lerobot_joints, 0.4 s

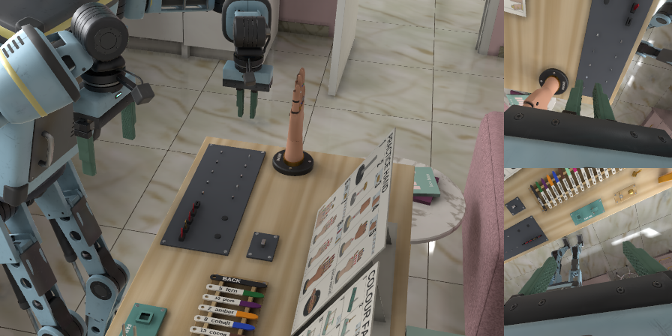R joints 125 59 -78 106 -70 115 -128, 401 -321 430, 0 0 -100, 0 -100 0, 110. L joints 92 56 -77 119 85 -96 -16, 403 254 205, 0 1 -100, -98 -20 0, 18. Torso joints 489. Base. Camera 1004 -1190 1100, -31 77 -56, 92 39 3
{"right_j1.pos": 124.8, "right_j2.pos": 58.8, "right_j3.pos": -78.1, "right_j4.pos": 105.6, "right_j5.pos": -70.3, "right_j6.pos": 114.9, "right_j7.pos": -127.6, "right_grip.pos": 100, "left_j1.pos": 91.8, "left_j2.pos": 55.7, "left_j3.pos": -77.0, "left_j4.pos": 119.3, "left_j5.pos": 85.1, "left_j6.pos": -96.0, "left_j7.pos": -15.8, "left_grip.pos": 16, "t1.pos": 488.9, "forward.pos": 0.0, "left.pos": 0.0, "turn_left.pos": 0.0}

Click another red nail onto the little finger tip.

{"right_j1.pos": 125.1, "right_j2.pos": 58.8, "right_j3.pos": -77.9, "right_j4.pos": 105.6, "right_j5.pos": -70.1, "right_j6.pos": 115.0, "right_j7.pos": -127.5, "right_grip.pos": 100, "left_j1.pos": 88.5, "left_j2.pos": 44.0, "left_j3.pos": -82.3, "left_j4.pos": 122.2, "left_j5.pos": 78.4, "left_j6.pos": -93.4, "left_j7.pos": -1.7, "left_grip.pos": 16, "t1.pos": 487.9, "forward.pos": -0.2, "left.pos": 0.2, "turn_left.pos": 0.0}
